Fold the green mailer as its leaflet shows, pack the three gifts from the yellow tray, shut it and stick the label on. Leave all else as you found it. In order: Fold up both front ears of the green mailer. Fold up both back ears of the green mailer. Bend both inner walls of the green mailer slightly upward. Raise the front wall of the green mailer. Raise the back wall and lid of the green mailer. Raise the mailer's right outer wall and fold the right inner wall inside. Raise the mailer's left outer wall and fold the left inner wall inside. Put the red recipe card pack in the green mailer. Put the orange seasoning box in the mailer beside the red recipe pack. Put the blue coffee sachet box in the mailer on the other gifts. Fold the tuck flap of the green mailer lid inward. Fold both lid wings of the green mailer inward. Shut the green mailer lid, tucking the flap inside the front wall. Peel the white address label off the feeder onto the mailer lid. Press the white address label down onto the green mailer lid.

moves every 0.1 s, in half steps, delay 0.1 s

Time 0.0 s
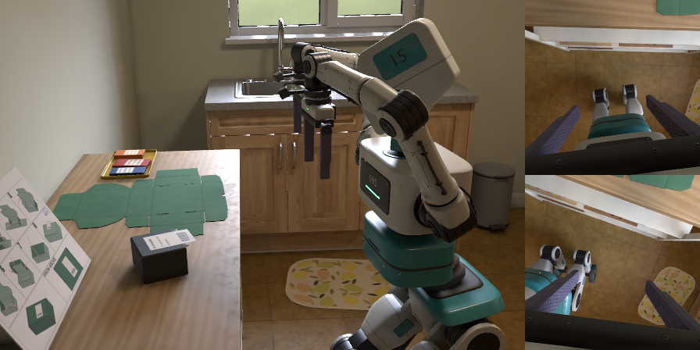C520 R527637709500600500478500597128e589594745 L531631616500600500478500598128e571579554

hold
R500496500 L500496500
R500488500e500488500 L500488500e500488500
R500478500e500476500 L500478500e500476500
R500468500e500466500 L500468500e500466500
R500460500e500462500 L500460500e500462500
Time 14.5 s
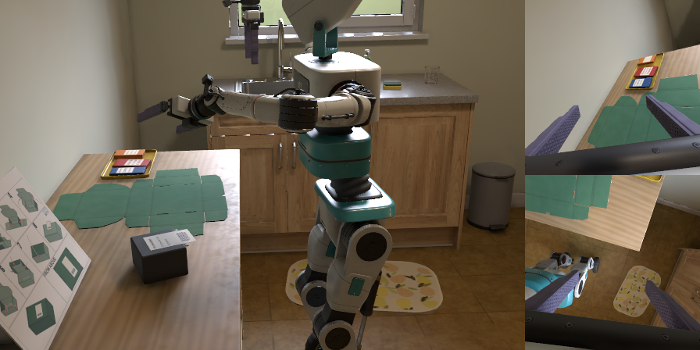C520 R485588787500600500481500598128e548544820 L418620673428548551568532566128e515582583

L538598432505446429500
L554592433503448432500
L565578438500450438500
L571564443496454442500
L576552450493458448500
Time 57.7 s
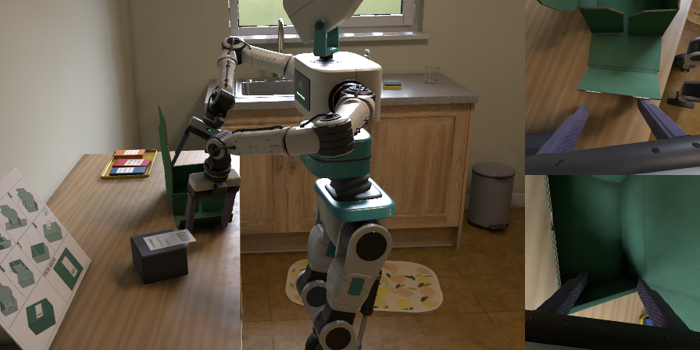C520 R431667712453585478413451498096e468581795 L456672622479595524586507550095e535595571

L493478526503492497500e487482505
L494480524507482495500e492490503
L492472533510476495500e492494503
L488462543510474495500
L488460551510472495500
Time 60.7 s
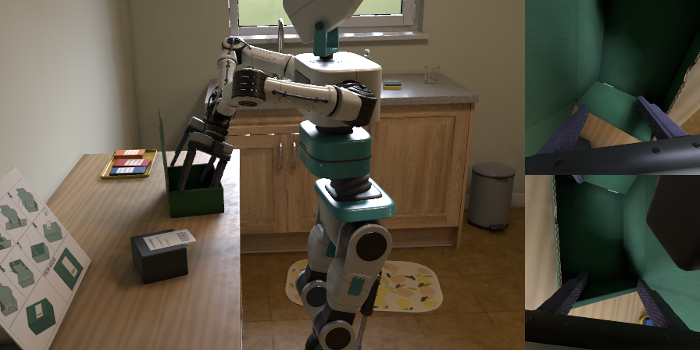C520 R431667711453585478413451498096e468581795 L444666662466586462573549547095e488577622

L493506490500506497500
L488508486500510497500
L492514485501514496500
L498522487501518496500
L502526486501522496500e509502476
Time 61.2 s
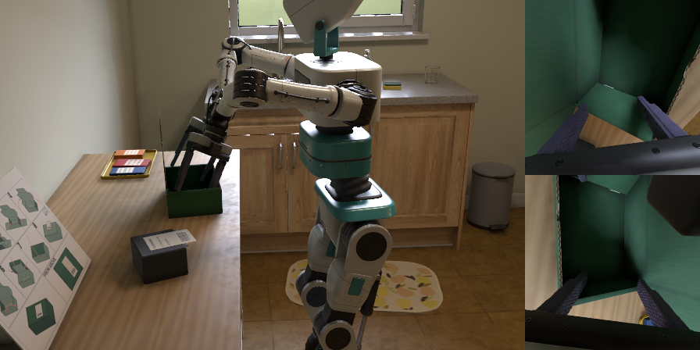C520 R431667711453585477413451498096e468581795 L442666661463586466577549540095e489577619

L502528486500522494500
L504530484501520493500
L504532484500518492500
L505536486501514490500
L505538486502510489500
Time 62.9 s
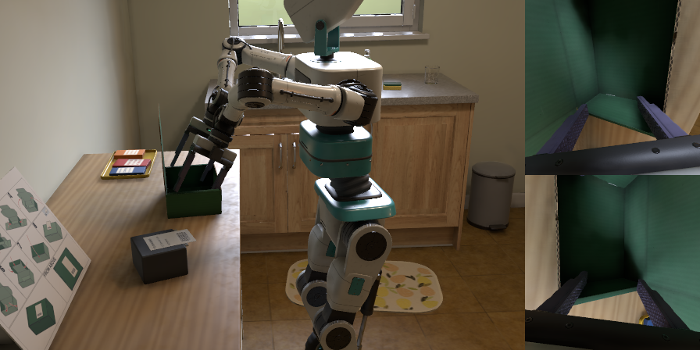C520 R431667711453585477413451499096e468581795 L441667659453584474582553522095e492576613

hold
L501514484
L502522486501498487500
L502532486502500480500
L502540486503500479500
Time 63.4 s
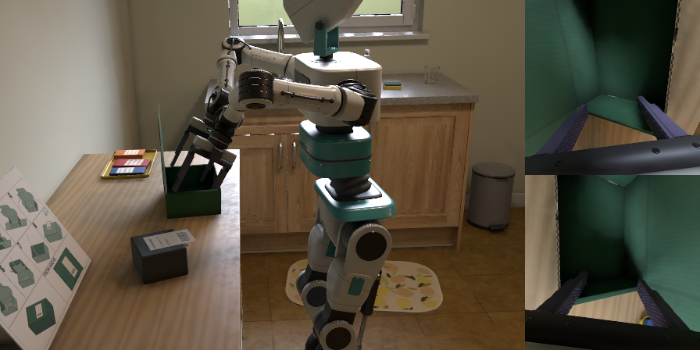C520 R431667711453585478413451499096e468581795 L441667659454585475583551522096e492577611

L502548486502498480500
L502550486502498480500
L502550486503498479500
L502550486506498478500
hold
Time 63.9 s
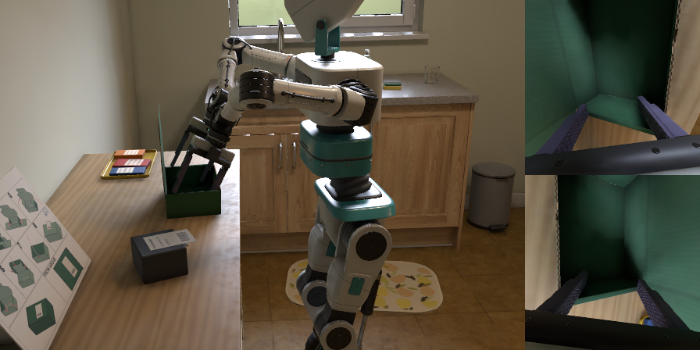C520 R431667711453585478413451499096e468581795 L441668659457586474585549522096e492577612

L502552486
hold
hold
R503500506505510494500 L498534487505494486500e500508497
R505476507510520493500 L495516490504490490500
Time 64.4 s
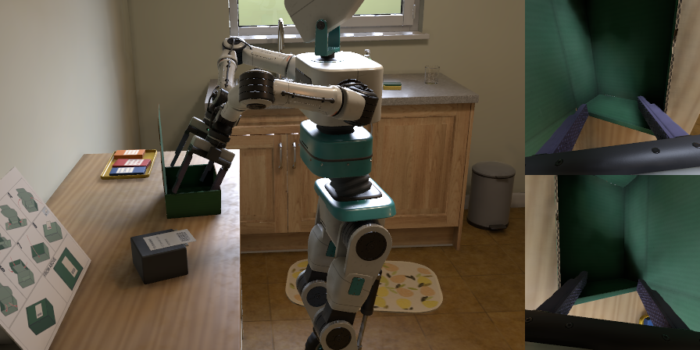C520 R432667711452586480412452502095e468580793 L441668659456586473584550522096e492576613

R512450511510512474500e504484501 L498496493511486494500
R527434512506500452500e508502521 L506474503520482499500
R548430489498506452500e502498504 L516456506529492489500
R562434462493524466500 L524448503538506473460
R538460486494538483497 L528444490544514467460
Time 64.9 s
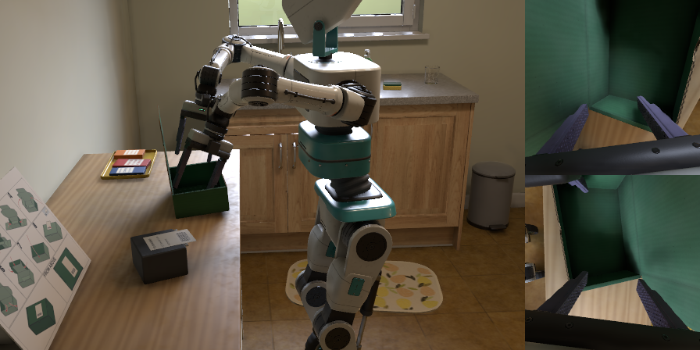C520 R441650709480597486403481513095e468577792 L443659659466593487586537537095e498574603

R499494537494544495500 L528438485545518468460
R464520581493540499500 L523426475542520478460
R446532600493530499500 L521416459538520488476
R441534603494526500500e536526571 L517414445535520494500
R439532602496526502500e537520561 L513414444534520496500
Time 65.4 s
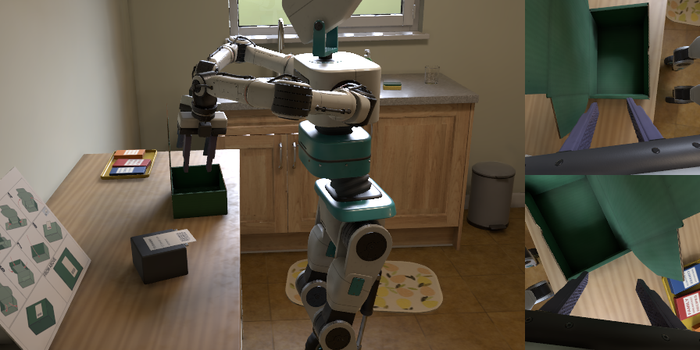C520 R432654729478597487412486546092e475581807 L449638649484595528596508528046e518578582

R429528595496532502500 L491420451535518497500
R416526589494540500500 L463428461535516497500
R403518576493550502500 L431456483531512499500e460508523
R392510564492558500500 L407490510526504502500e437510540
R386506556490562502500 L407508518520500505500e437514542
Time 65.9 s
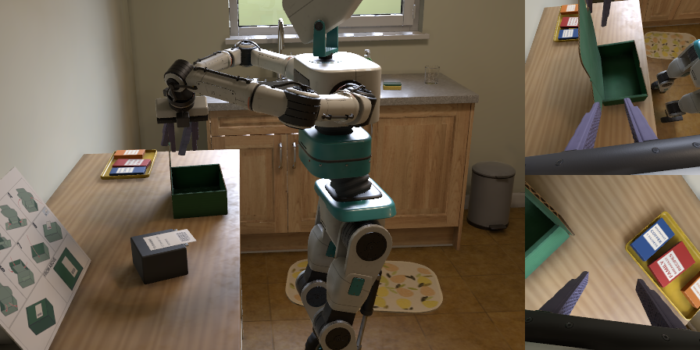C520 R409659752473596491439490578092e478586812 L436622642491581557599499517046e514582584

R385504552490564502500 L423510516516500504500e447520541
R385502549492562503500 L455506510509498502500e470516524
R386500547492562503500 L483504506e490504507
R399500543492556503500
R417500535492546503500
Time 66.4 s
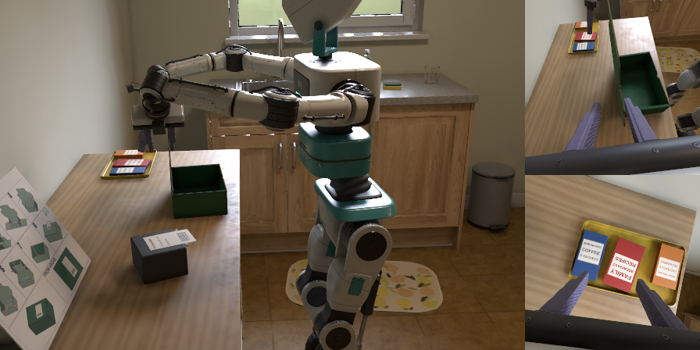C520 R379660767470595499492498600092e467589797 L426624644489577563598500518046e506584590

R447502519496528502500
R480500504500510503500
hold
hold
hold
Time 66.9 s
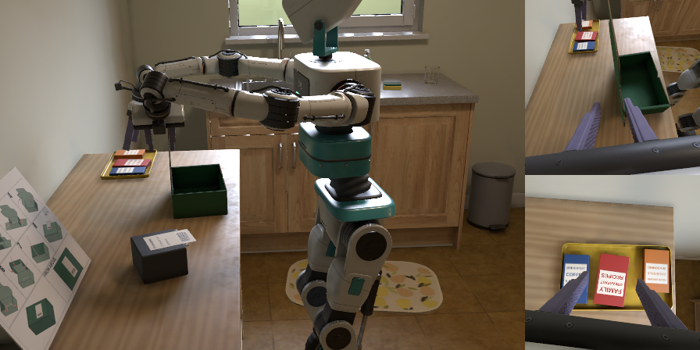C520 R372660769469595501504500600092e465591790 L426624644489577563598500518046e506584590

R499502499500500500500
hold
L501500499
hold
L501500499
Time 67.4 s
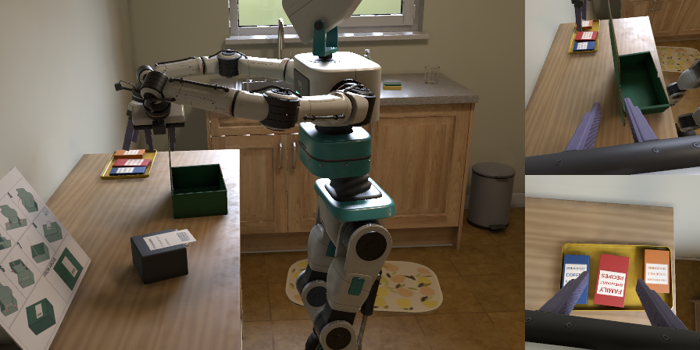C520 R372660769469595501505500600092e465591790 L426624644489577563598500518046e507584590

hold
hold
R501532501500500500497
R503564503
R503574503
R501562501
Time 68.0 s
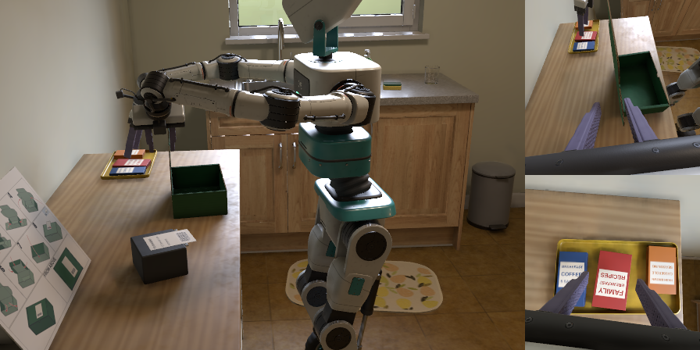C520 R373671770469595502505500600089e464596790 L426624644489577563598500518046e507584590

R500546500
R500532500500500500497e498508493
R500516500
R500504500500500500497
R500500500
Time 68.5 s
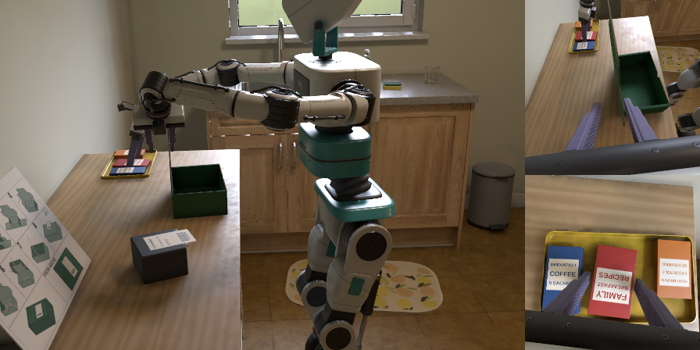C520 R373679770469595501504500600083e464599789 L426624644489577563598500518046e507584590

R501500501500500500497
hold
R499500501500500500497
hold
R500500500500500500497
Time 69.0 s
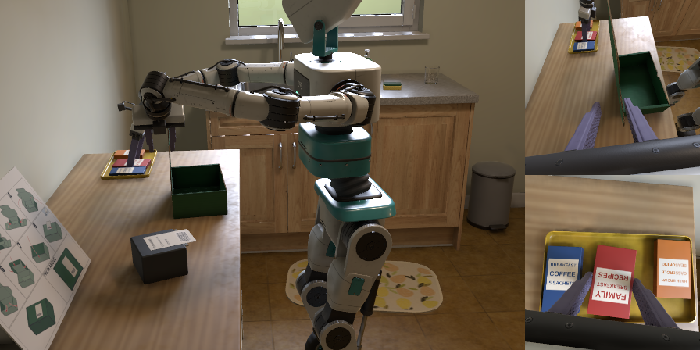C520 R373679770469595501504500600077e464599789 L426624644489577563598500518046e507584590

hold
R500500500500500500497
hold
R500494500
R501460499
R507426498
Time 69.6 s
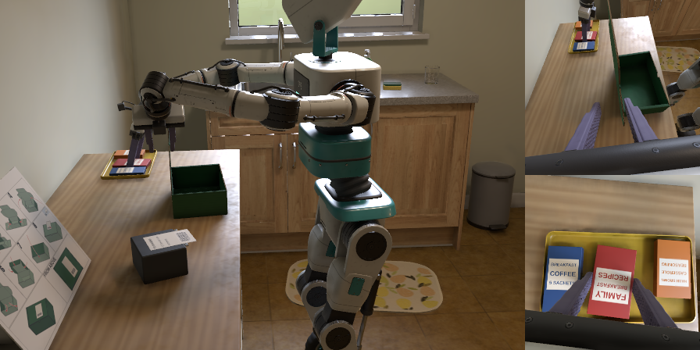C520 R373675770469595501504500600076e464597790 L426624644489577563598500518046e507584590

R536424490500498500500
R567440480500494500500
R592460473500492500500e543458575
R612480467499492499500
R626494463500492497500
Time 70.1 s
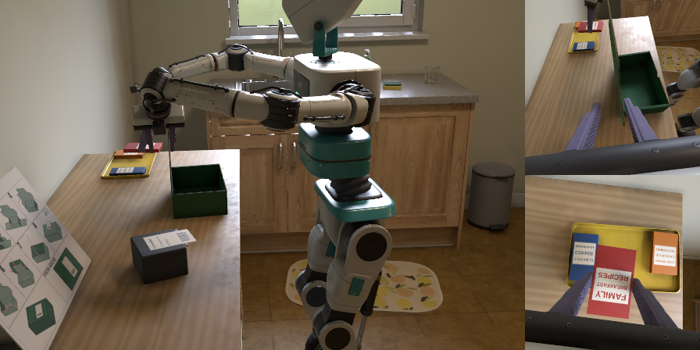C520 R392661764468595500499500600076e474587807 L426624644489577563598500518046e507585590

R630496462500492497500
R631496457499492499500
R629494450499490499500e531492534
R610488430500490497500e504480501
R582480404500490497500
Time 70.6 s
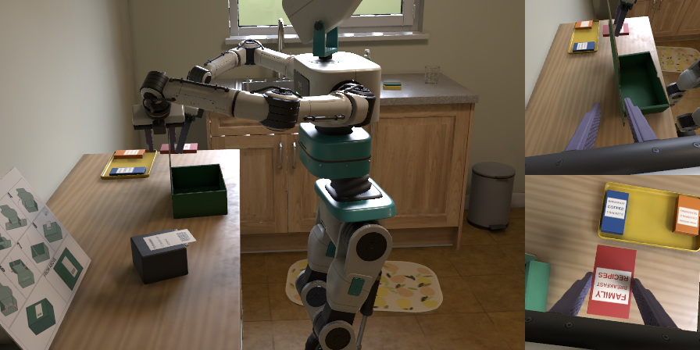C520 R425658750468595497491500600076e482584817 L426623644489577563598500518046e507584590

R556474383500490497500
R538472372500490497500
R528476369500492497500e443468393
R521480367500494500500e450472383
R518488365e458484377
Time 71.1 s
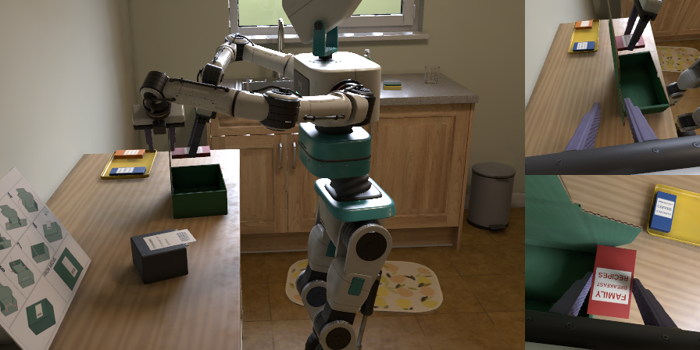C520 R435652716469595496484499599076e468576792 L426624644489577563598500518046e507584590

R518496365499498499500e468494373
R517500366e480494373
R517502369
R512512386
R506526416
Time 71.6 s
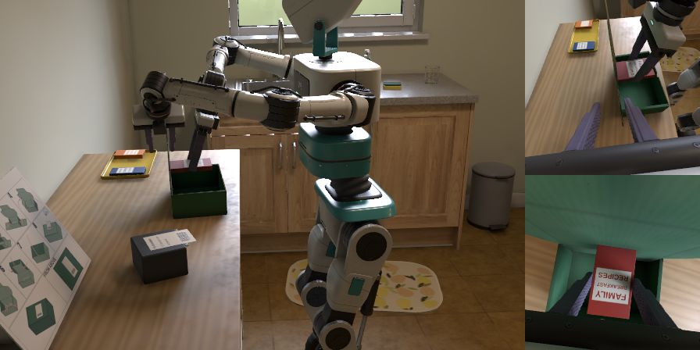C520 R440652680470595496483499599076e463576757 L426624644489577563598500518046e507584590

R502528450
R498514482
R497502497
hold
hold
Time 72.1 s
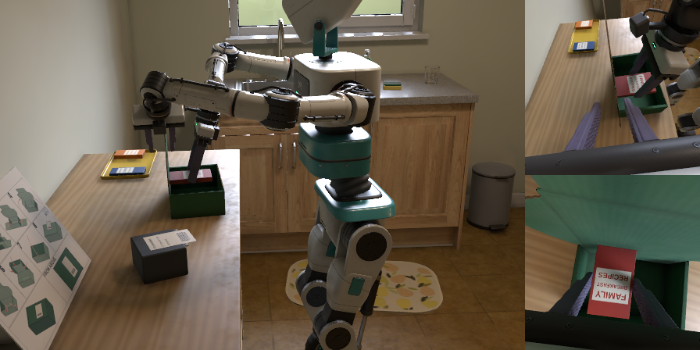C520 R440656674470595495483500599076e463579751 L426624644489577563598500518046e507584590

R500500500
hold
R501500501
hold
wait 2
R510532495
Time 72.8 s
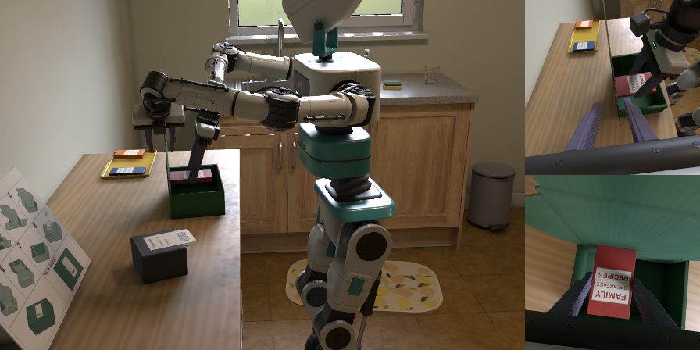C520 R440656674470595495483500598076e463579752 L426624644489577563598500518046e507584590

R518566489e498526482
R514584491500498500500e498534479
R501584496 L500500500
R497568500
R499544499500500500509
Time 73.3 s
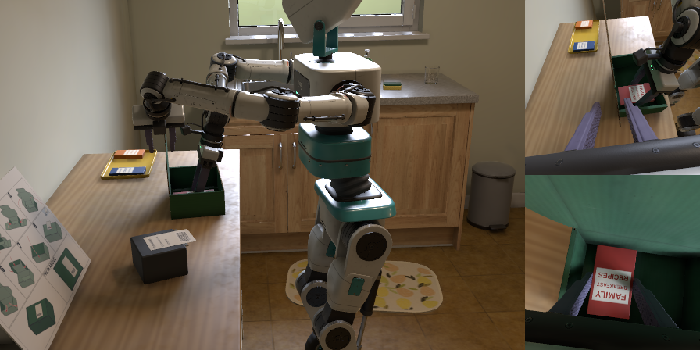C520 R442676672470595494482500598076e462589748 L426624644489577563598500518046e507584590

R501520499
hold
R500500500
hold
hold
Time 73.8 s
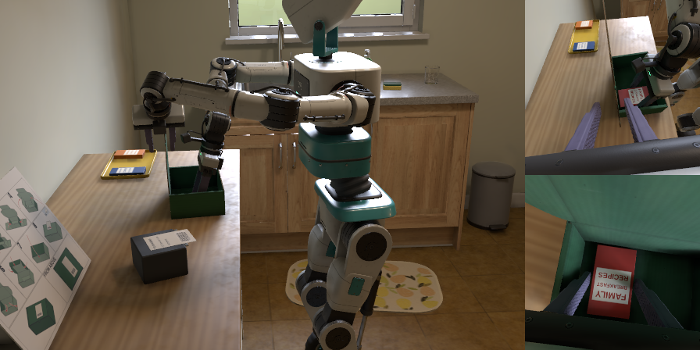C520 R442679672470595495482500598085e462591747 L426624644489577563598500518046e507584590

R501494501
R501464501
R499430504500500500497
R497410530e500446541
R496410561e500440568
R494428592e501452596
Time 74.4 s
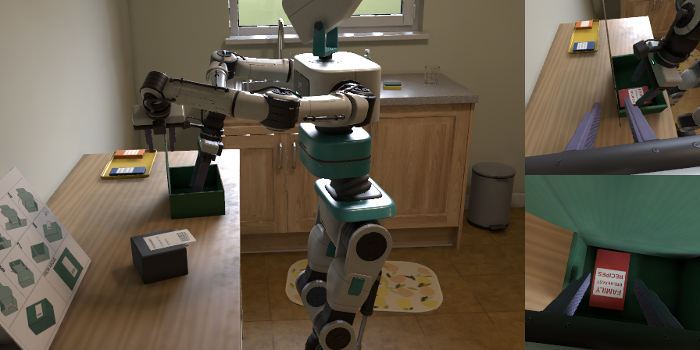C520 R442663677469595494482500598085e462580756 L426624644489577563598500518046e507584590

R492452615e506470614
R486468622500502500497e514482624
R479476624e522492621
R467484625503502503497e531498618
R460492623502504504500e539506612
